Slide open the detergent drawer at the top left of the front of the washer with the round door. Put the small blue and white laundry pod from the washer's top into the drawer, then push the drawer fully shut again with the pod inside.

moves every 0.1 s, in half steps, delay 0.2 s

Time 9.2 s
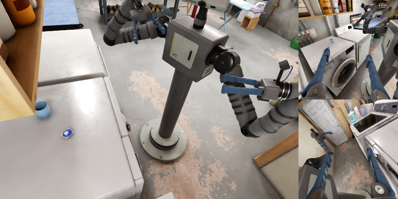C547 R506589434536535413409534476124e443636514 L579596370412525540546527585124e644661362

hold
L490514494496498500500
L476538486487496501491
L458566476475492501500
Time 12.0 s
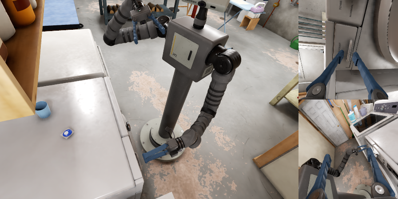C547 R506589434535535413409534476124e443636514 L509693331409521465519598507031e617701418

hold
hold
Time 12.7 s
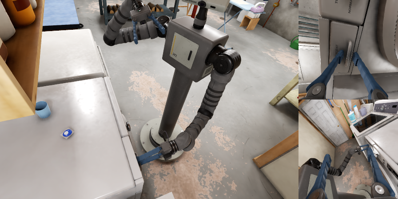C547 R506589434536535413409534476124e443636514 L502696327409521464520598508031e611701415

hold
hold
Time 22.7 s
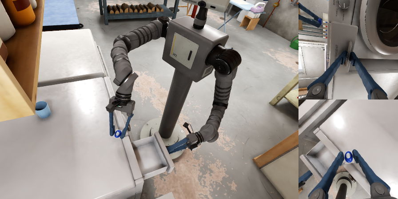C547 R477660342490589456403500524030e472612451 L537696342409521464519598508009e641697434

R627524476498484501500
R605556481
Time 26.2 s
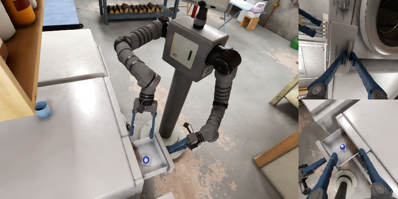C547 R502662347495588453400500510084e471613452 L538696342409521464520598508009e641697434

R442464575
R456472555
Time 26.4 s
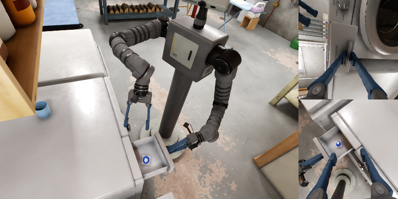C547 R495658355495588453400500510084e464611459 L538696342409521464520598508009e641697434

R473484534
hold
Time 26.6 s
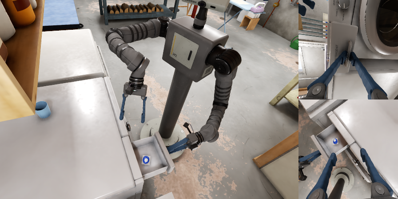C547 R490654362496588453400500510084e458610465 L538696342409521464519598508009e641697434

hold
hold
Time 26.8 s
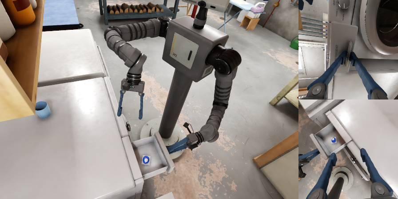C547 R488653364496588453400500509084e456609469 L538696342409521464519598508009e641697434

hold
L471500489
L440500477
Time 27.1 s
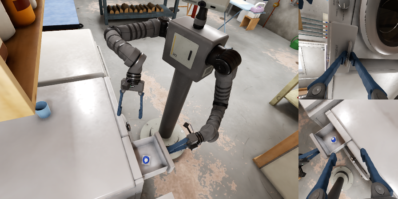C547 R488653365496588453400500509084e455608469 L538696342409521464519598508009e641697434

L410500464e424522452
L393500458
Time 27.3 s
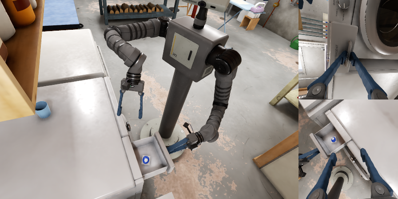C547 R488653365496588454400500510084e455608469 L537696342409521464519598508009e641697434

L386500455
L384500454e400510442
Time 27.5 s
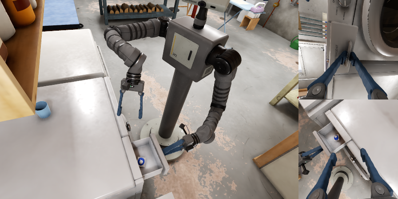C547 R488653365496589454400500510084e455608469 L529696338409521464520598508009e635699430

L398500459e409504453
L414500466
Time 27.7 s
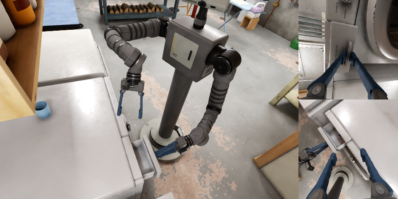C547 R488653365496589454400500510084e455608469 L522696336409521464520598508009e626701424

L438500476
L458500483
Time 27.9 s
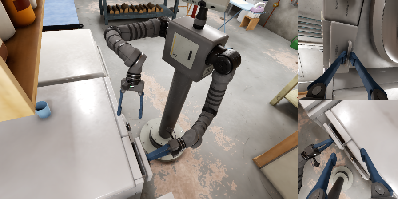C547 R488653365496589454400500510084e455608469 L512696332409521464520598508009e618702419

L476500491
hold
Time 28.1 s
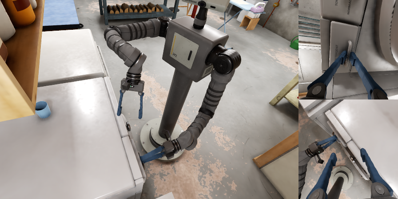C547 R488653365496589454400500510084e455608469 L505696329409521464520598508009e612701416

hold
hold
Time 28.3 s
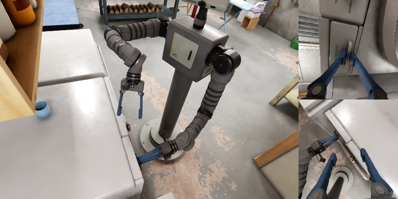C547 R488653365496589454400500510084e455608469 L501696327409521464520598508009e610701415

L499500498498500501517
L502500499
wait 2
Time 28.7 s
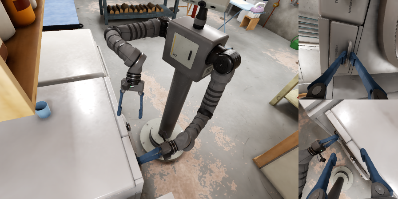C547 R488653365496588454400500510084e455608469 L501696327409521464520598508009e610701415

L501500502500500500500
hold
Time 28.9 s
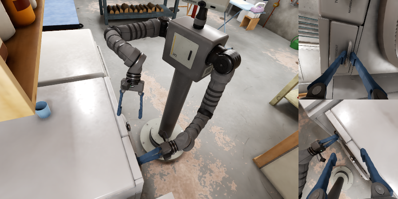C547 R488653365496589454400500510084e455608469 L501696327409521464519598508020e610701415

hold
hold
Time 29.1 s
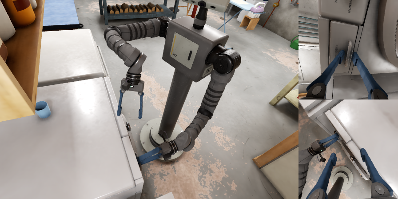C547 R488653365496589454400500510084e455608469 L501696327409521464519598508026e610701415

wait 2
L521496509
L545494518500500500540
L573492527500500500540e561502534
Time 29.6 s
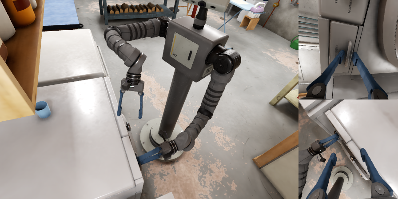C547 R488653365496589454400500510084e455608469 L501696327409521464519598508026e610701415

L589490534500500500540e574500545
L597490537500500500540e581496548
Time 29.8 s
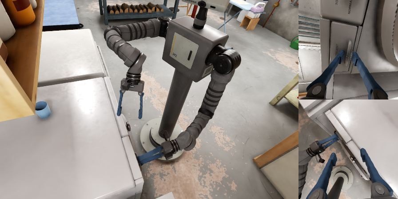C547 R488653365496589454400500510084e455608469 L504696329409521464519598508026e613701417

L593488537500500500540e581492545
L577490530500500500540e568490537
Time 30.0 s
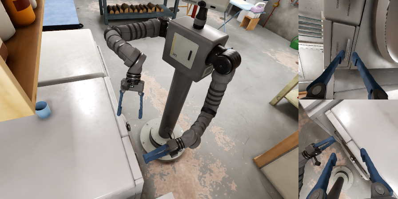C547 R488653365496588454400500509084e455608469 L512695331409521464520598508026e619701420

L557494523500500500517e551490528
L533496513e530494515
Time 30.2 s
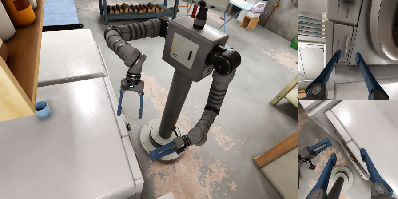C547 R488653365496588454400500509084e455608469 L520694335409521464520598508063e626701425

Le514496508
hold
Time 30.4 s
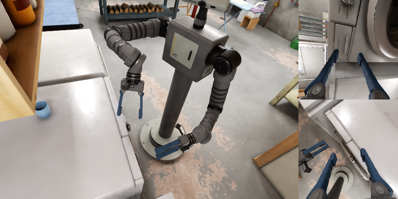C547 R488653365496588454400500509084e455608469 L526693337409521463520598508066e631700427

hold
hold
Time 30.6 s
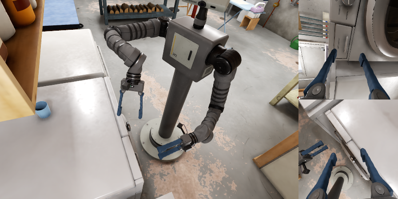C547 R488653365496588454400500510084e455608469 L528693338409521463520598508080e633700428

hold
hold
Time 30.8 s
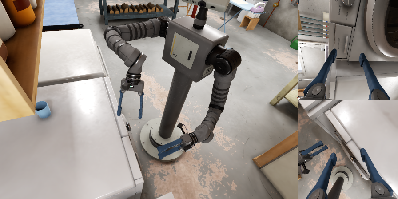C547 R488653365496589454400500510084e455608469 L528693338409521463520598508080e633700428

hold
hold
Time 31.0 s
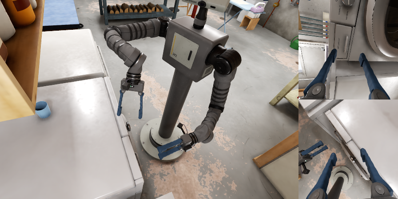C547 R488653365496589454400500510084e455608469 L528693338409521463520598508080e633700428

hold
hold
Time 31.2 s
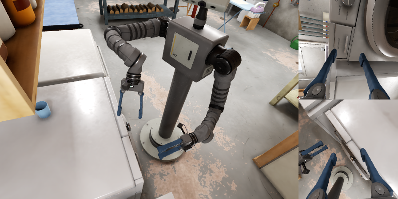C547 R488653365496589454400500510084e455608469 L528693338409521464520598508080e633700428

hold
hold
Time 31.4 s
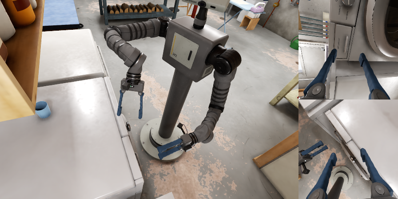C547 R488653365496589454400500510084e455608469 L528693338409521464520598508080e633700428

done
